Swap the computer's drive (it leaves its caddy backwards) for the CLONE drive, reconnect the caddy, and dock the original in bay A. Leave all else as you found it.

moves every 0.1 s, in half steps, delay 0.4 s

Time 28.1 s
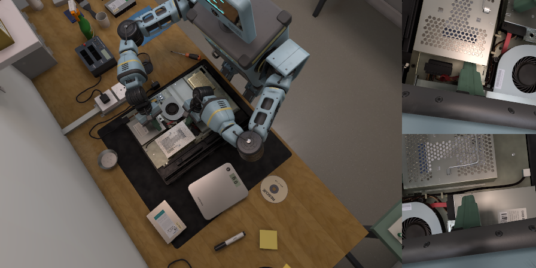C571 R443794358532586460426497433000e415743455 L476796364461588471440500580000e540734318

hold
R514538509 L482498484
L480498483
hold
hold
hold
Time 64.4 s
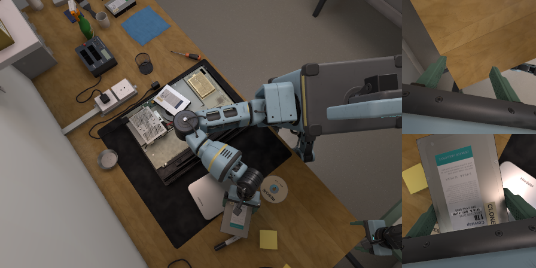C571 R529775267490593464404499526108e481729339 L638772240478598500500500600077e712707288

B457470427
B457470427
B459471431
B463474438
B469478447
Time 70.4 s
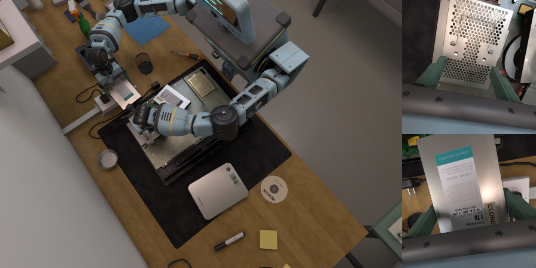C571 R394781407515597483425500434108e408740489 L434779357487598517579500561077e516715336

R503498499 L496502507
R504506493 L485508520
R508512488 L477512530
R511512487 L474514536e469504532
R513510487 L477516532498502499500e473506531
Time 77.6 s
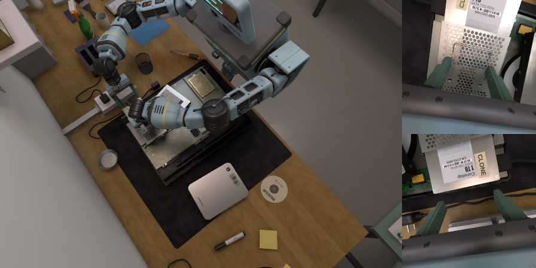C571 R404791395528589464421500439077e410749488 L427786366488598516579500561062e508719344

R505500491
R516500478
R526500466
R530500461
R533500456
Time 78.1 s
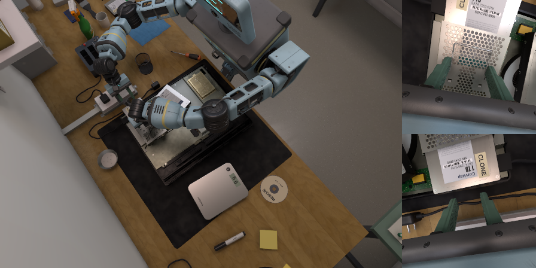C571 R404791395528589464421500439040e410749488 L427786366488598516579500561062e508719344

R533500456
R532500460
R529500463
R519500473e501494477
R511500485
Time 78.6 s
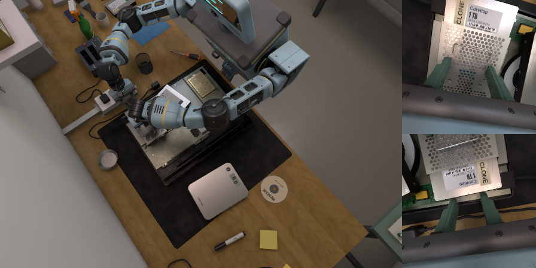C571 R410791387528589465421500439040e410750481 L427786366488598516579500561063e508719344

hold
hold
hold
R502500494 L496504507
R505500491 L492504510503500503500
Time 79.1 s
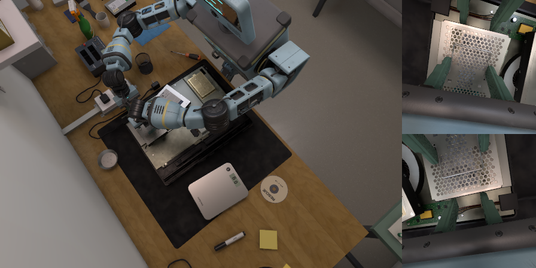C571 R416791379528589465421500439040e411750475 L427786365488598516579500561062e508719344

R508500490 L491504514505500504500
R510500489 L489504515
R511498485498500499500 L487504521505500504500
R514498483 L484504524506500506500
R516498482
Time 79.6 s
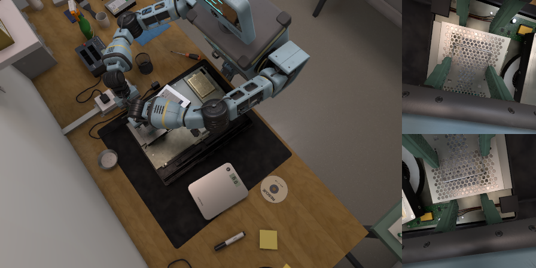C571 R417791379528589465421500439040e411750474 L427786366487598516579500561062e508720344

hold
hold
R506500494 L494502513505502504500
R496498505495498496460 L499498504502502501500
R489490513 L500484500
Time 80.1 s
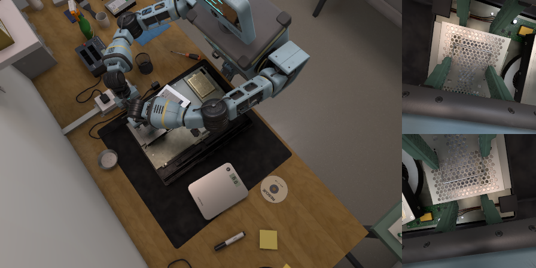C571 R416791378526590466420500439040e411749473 L426786366488598516579500561062e508720344

R482480522 L503472499500498500500
R482472524 L506466496500490500500
R484470524 L513468492498484499500e516468490
R487470519 L520480483498476499500e520468483
R491472514 L526490479498466499500e529472476
R506478502 L533498477498460499500e532474473
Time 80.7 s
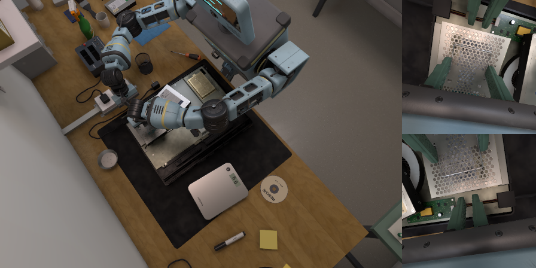C571 R414789381528589465421500439005e410749476 L426784366487598517579500561062e509719344

R519482487498498499500 L536496474498456499500e536468474
R528490478 L538496473498452499500e535466478
R532498473499500497500 L538496474498452499500e534468480
R535498469499500497500 L538494474498452499500e530468487
R538504466498498499500 L540500473499452497500e530472487
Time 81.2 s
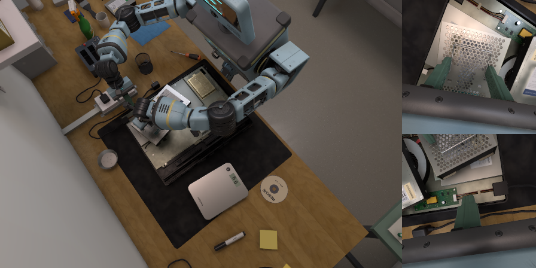C571 R412781385528589464421500439000e409745479 L432781362484598512560500580062e515712338

R540500462498498499500 L538496474500452500500e527472490
R542498461498498499500 L538494474500452500500e527466494
R542502461498498499500 L540498475498452499500e524468497
R538500462498498499500 L538496473498452499500e522474497
R533504464 L540498475499454497500e525490487
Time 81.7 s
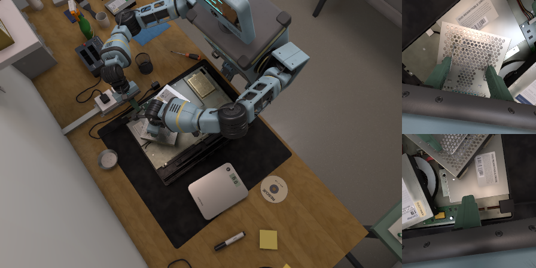C571 R421780377529588463422500438000e410746473 L442782354481598502518501598062e524704333

R530504466498498499500 L537496476498456499500e523494487
R528504467 L532496479500460500500
R525508470499500497500 L529498482501466498500e516502489
R519504473 L524494485501472498500e517506487
R518506476498498499500 L520496490500478500500e514504490
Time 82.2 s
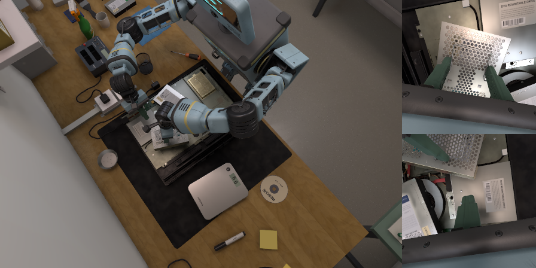C571 R431780366531588463423500436000e413746462 L453782347482598492472503596062e531697331

R518502478 L510494495500488500500
R514502483 L504494499500496500500
R507502492
hold
R500500500
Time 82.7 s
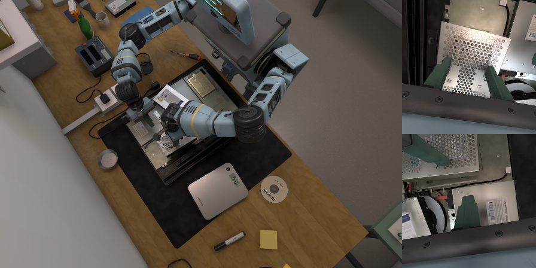C571 R437782358532587462424500435000e416747455 L460782342485598487444503583062e536698327

hold
L499498502
L494504500503500497500
R500504500 L489512501504498495500
R499526502 L492520499
R501548503 L497524501
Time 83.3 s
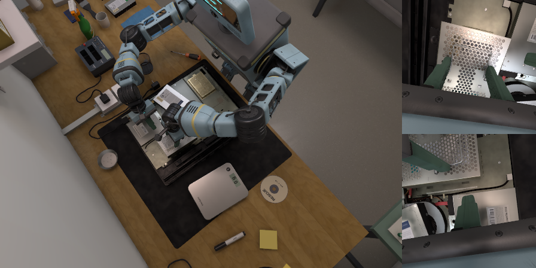C571 R439782356532587462424500435000e417748452 L460782342485598486443503582062e536697327

R501550503 L500518500
R500542500 L501510503
R499532502e501506503 L498504506
R501524503e501504503 L497502510
R499522502 L496502505502500501500
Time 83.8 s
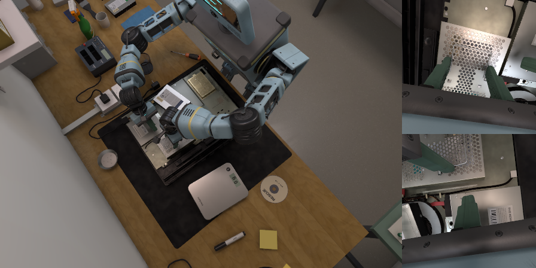C571 R439789356532587462424500435000e418751453 L459788341487598487442503582062e533701327

R499530502 L499508502504500501500
L502506501506502502500
R499532502 L502502501
hold
hold
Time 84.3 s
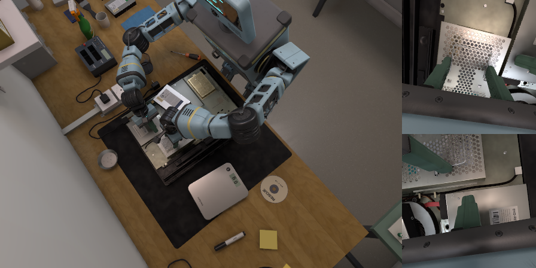C571 R439794356532586461424499435000e418753454 L458790342486598488442502581062e531703328

L505498504
L512500508
R498532499 L512500508
R495532496 L509500505501502496500
R491532495 L509500505504502495500
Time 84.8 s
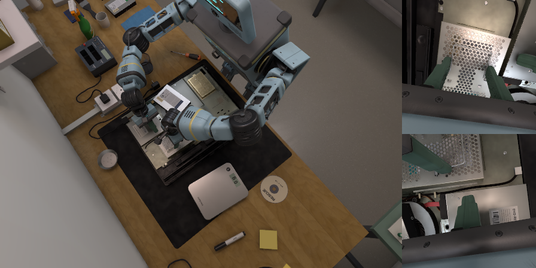C571 R439794356533586460424499435000e418753454 L459791343485598490442500581062e532704326

R489532494 L512500508e501492503
R489532494
hold
hold
R494532498 L508500507
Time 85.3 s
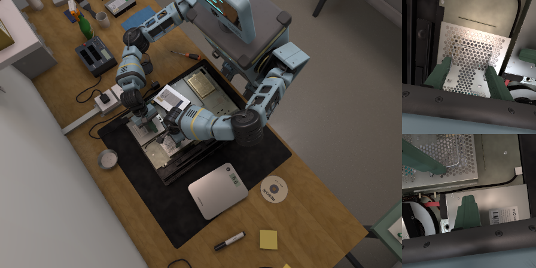C571 R439794356534586461424500435000e419753453 L461791344485598490441499581062e534703326

R496532499 L505498504501502496500
R498532499 L500498500501502498500
R500532500 L498496499501502498500
L497496497
L497496497500502500500
hold
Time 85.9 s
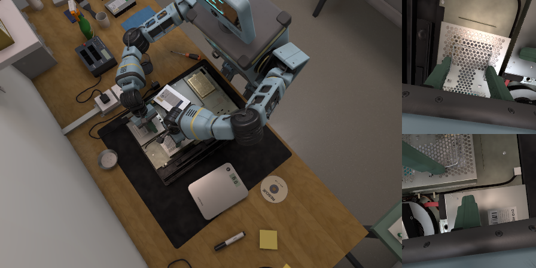C571 R439794355534586461424500435000e419753453 L461791344485598490441499581062e534702326

hold
R500514500 L498496499
R500496500 L500494500
R500466500
R501436503500500500540 L500500500498502499518
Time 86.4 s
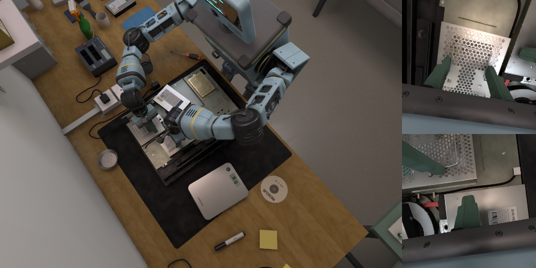C571 R439794355533586461424499435000e419753453 L461791344485598490441499581062e533703326

R502420513498500499540
R501424528497498497540e482466524 L501494498500502500500
R504450558494494492540e473486556 L501474498
R508480585492490491540 L504448495
R509500600491490489540 L518438485497500501500
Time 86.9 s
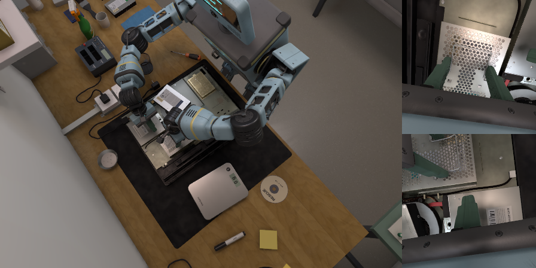C571 R439786355533586462424500435003e418750452 L461791344485598490442500581063e534702326

R510502604489490488540 L537438472497500503500
R512506605489488488535 L556448457496500505500e579488471
R513506603489488488500 L565454448494500506500e593496467
R512508592491490489500 L563460449494500506500e591500473
R507506580491492489500 L554464457496500505500e581512476
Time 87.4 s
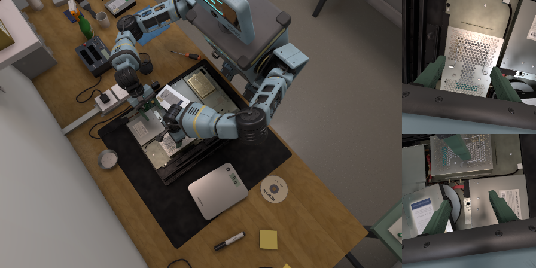C571 R440775373540582459428500431075e411748470 L462781342484598489442500582080e539698326

R505506561494492492500 L545474464497500503500e568520480
R503508541497494495500 L535480471497498503500e552510490
R503518522 L518488483
R501526511499498497500
R499520504 L500502500500500500500
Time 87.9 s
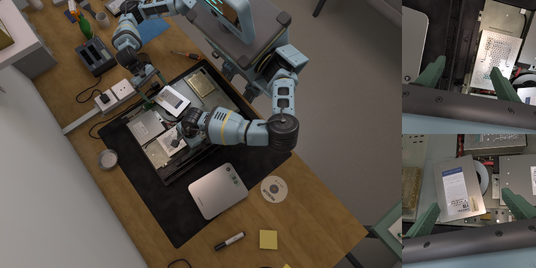C571 R443776399551573455434500425110e411753499 L478768330478596485443500582080e562697318

hold
hold
hold
R509510497497504501500
R518520491495510503500
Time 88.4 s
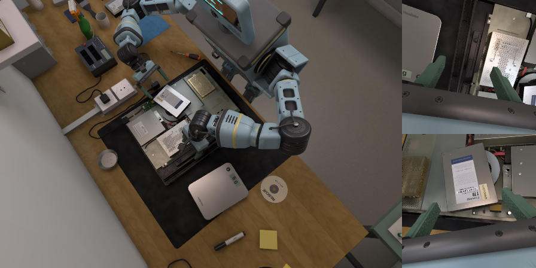C571 R444781405555571455436500423110e413754506 L483765326476596483442500582080e569698317

R518520491494510504500
R515516492494508504500
R513516492
R509514490
R503510490
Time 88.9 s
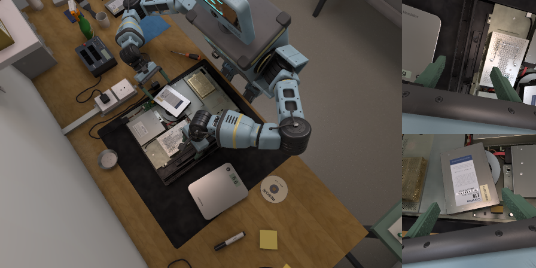C571 R446783404552570452434498425110e413756507 L483765326476596483442500581080e569698317

R499506491
R498504493
R500502494
R502504494503496497500
R506506496506492494500
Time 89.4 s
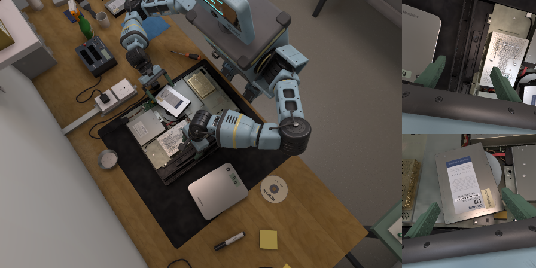C571 R448787402549570448431495427110e414758506 L483765326476596483442500581080e569698317

R508508496506492496500e497498482
R508508496505494497500
R511512493503496499500
R515518492501498498500
R516518490
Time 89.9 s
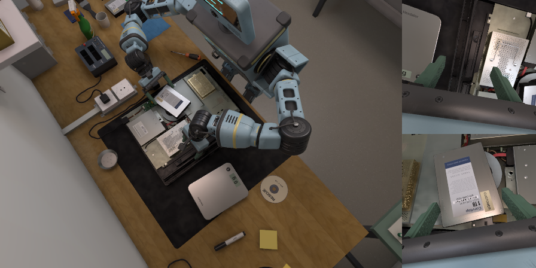C571 R449788400553570452434498425110e414759503 L483765326476596483442500581080e569698317

R514516490
R508510494
R503504499500500500460
R500500500500500500460
R500500500500500500490
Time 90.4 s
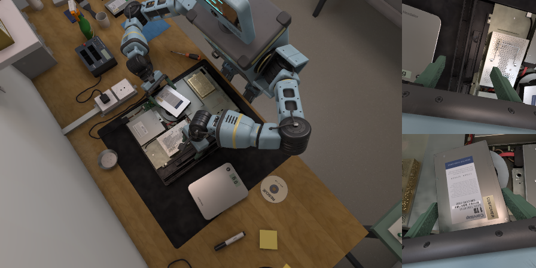C571 R452791398555570455436501423110e414760499 L483765326476596483442500581080e569698317

R500500500500500500490
R500496500500500500490
R500480500
R500456500
R498428499500500500500
R490412505499498502500 L500500500
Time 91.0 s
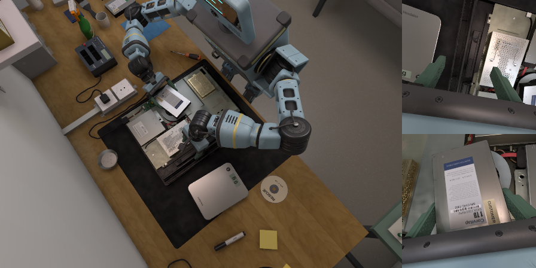C571 R453793397555570455436501423108e414761498 L483765326476596483442500581080e569698317

R469412517498492512500
R446424531499486521500
R426444541499480529500e488448517
R412462549499476535500e492452525
R405470553500476540500e497460528
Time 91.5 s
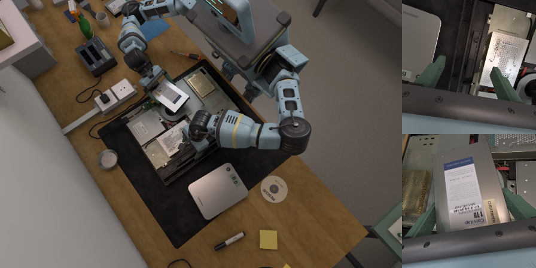C571 R452777398554572456437500422108e412756497 L483765326476596483442500581080e569698317

R405468553500476540500e501466530
R405470553500476540500e501468528
R405470553500476540500e503472530
R404472555501474540500e505476531
R402472554501474540500e507476536
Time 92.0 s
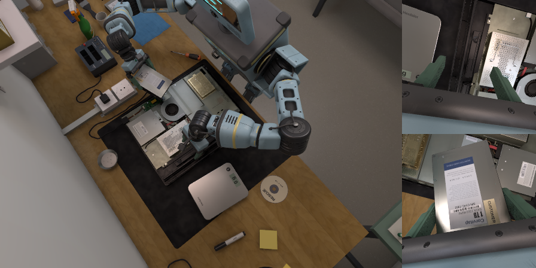C571 R430764411536587466458483411108e410743501 L483765326476596483442500582080e569698317

R402476556500474540500
R404478557500474540500
R405480557501474542500
R405482559501474542500
R407484560499474542500
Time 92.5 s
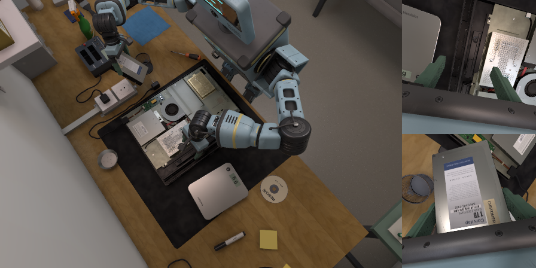C571 R404757426508596472489473404108e411735510 L483765326476596483442500581080e569698317

R409488561499474542500
R411488561501474542500
R411488559501474542500
R412488557501474542500
R416490557500476540500
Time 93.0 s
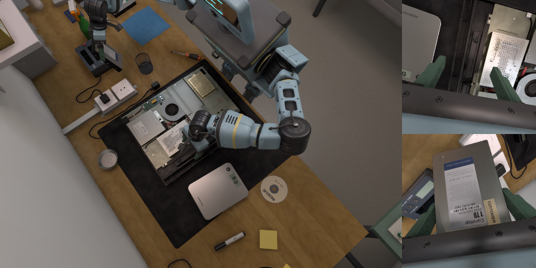C571 R378753442477593470524476406108e415733522 L483765326476596483442500581080e569698317

R429490550499478535500
R442492542501482530500
R457496528501488521500
R471506518499492515500
R486520510499494508500
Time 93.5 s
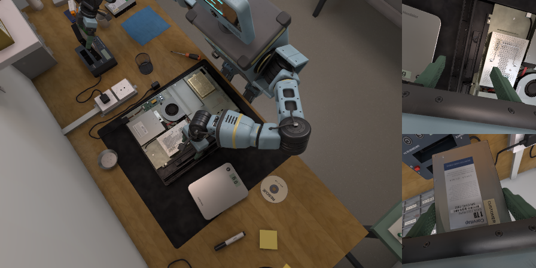C571 R355750457451579462552491415108e423732536 L482765326476596483442500581080e569698317

R496528505
R502518501
hold
hold
hold
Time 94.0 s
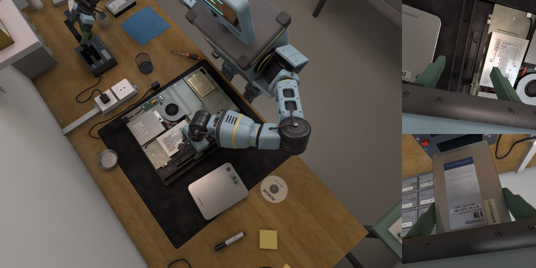C571 R346753463444571457560500420108e427730542 L482765326476596483442500581080e569698317

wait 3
R504506501507500498500
R508518501513500494500
R508522501513500492500
R510520501513500492500
R508516502513500494500
R506512500510500495500
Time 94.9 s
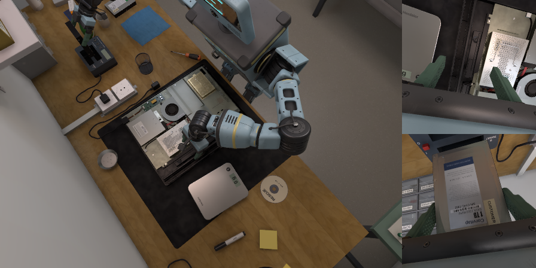C571 R347755463444572459560501420108e427731542 L483765326476596483442500581080e569698317

R504514499
R502518501
R501518503
R502512501
R501506496
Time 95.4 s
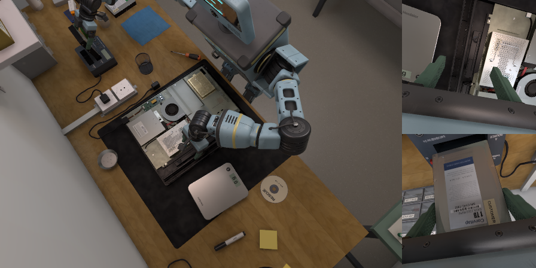C571 R349761463450581468560506421108e424733538 L483765326476596483442500581080e569698317

R500504494
R501504490
R501502490
R502504494497500503500
R504508499491500503500
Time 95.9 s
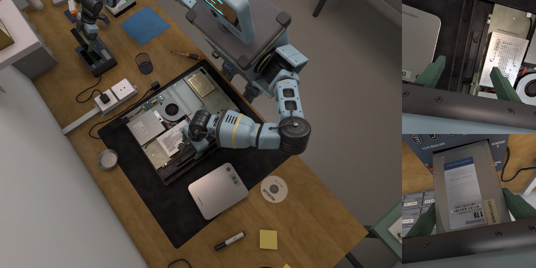C571 R349765463450581469560506421108e425733539 L482765326476596483442500581080e569698317

R506512506485500506500
R509514511482500509500
R510516514482500509500
R510518514485500508500
R508508509491500503500
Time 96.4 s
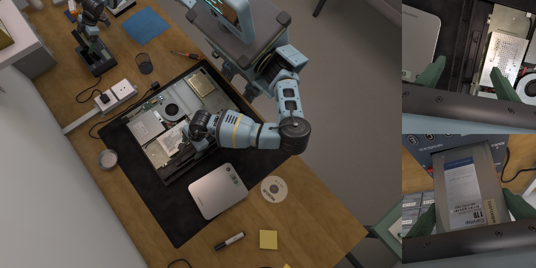C571 R349767463449580468560506421108e425733539 L483765326476596483442500582080e569698317

R505500504496500501500
hold
hold
R502508501
R502518501
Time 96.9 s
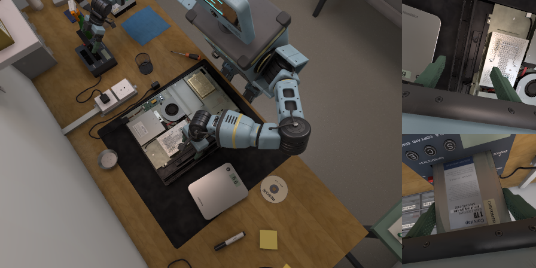C571 R350772466444571458560500420108e432729547 L483765326476596483442500581080e569698317

R502520501
R500516500501500498500
R500514500
R501520498503500499500
R501526498503500497500
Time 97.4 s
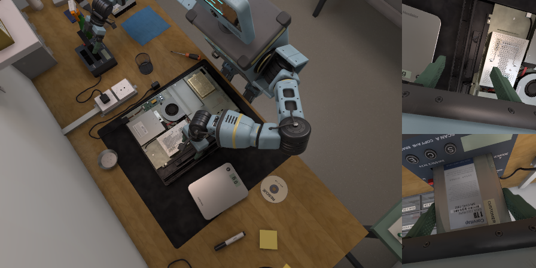C571 R351774466444571457560500420108e432729547 L483765326476596483442500581080e569698317

R498532499
R499534496506498496500
hold
hold
hold
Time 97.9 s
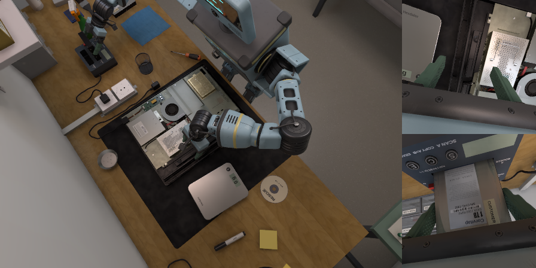C571 R351776466444571457560499420108e432730547 L483765326476596483442500582080e569698317

R499524497505498497500
R501514498
R503504499503498499500
R502496501502498501500
R502494501
hold
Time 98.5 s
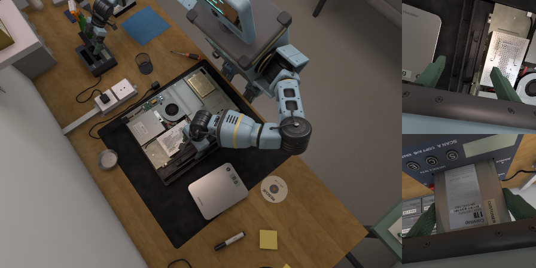C571 R350776466444571457560499420108e432730547 L483766326476596483442500581080e569698317

hold
hold
R502496501500500500500
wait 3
R502498501500500500510
hold
R507492504
R517476514503498499500
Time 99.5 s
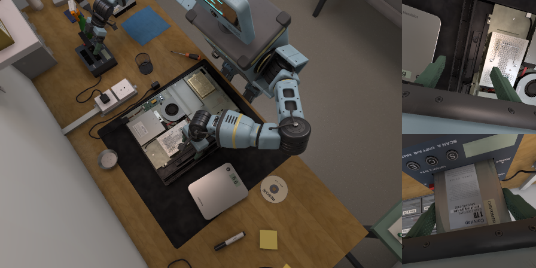C571 R350776466444571457560499420108e432729547 L482765326476596483442500581080e569698317

R529456522503498497500
R537444527506500496500
R539442530507500492500
R537448529511500487500
R532456523511500485500
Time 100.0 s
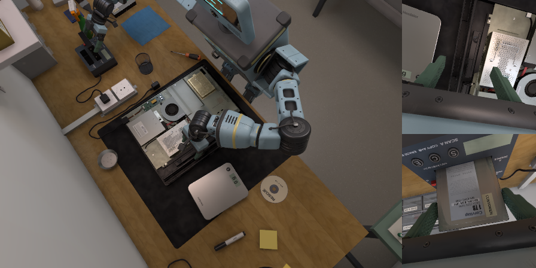C571 R353772468444571457561500420110e434728549 L482765326476596483442500581080e569698317

R525462519511500487500
R520472515508502490500
R510488508
R501498503501500498500
hold
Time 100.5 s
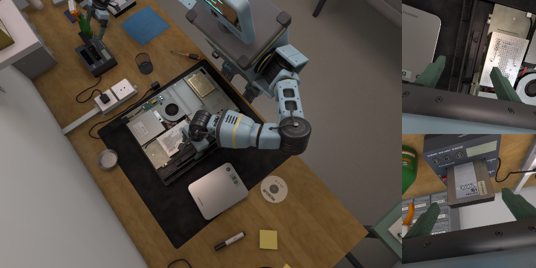C571 R363758475452579463561500420110e440722553 L483765326476596483442500581080e569698317

hold
hold
hold
R498500499
hold
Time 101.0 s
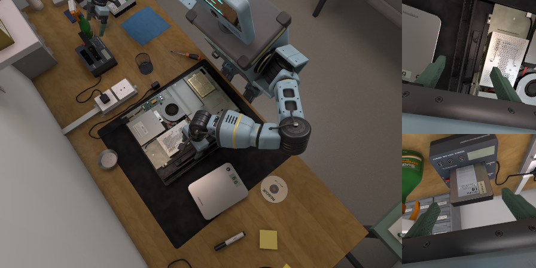C571 R365755477454582465560500420110e440722553 L483765326476596483442500581080e569698317

hold
hold
hold
hold
hold
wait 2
